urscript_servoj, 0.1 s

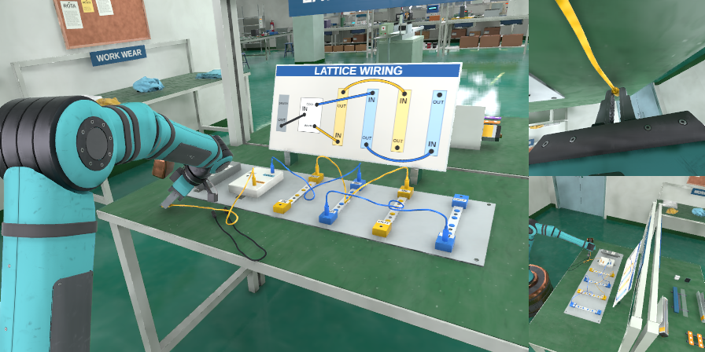R joints -8 20 96 51 73 -111, 792 268 25, -11 74 -67, -99 -15 0, 11. Camera -28 -393 503, 85 36 -39, 35 -93 -9
servoj([-0.1356, 0.3511, 1.6748, 0.8924, 1.2790, -1.9358])
rq_move(231)

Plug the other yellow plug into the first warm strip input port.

servoj([-0.1335, 0.3372, 1.5955, 0.6781, 1.3322, -1.8578])
rq_move(255)
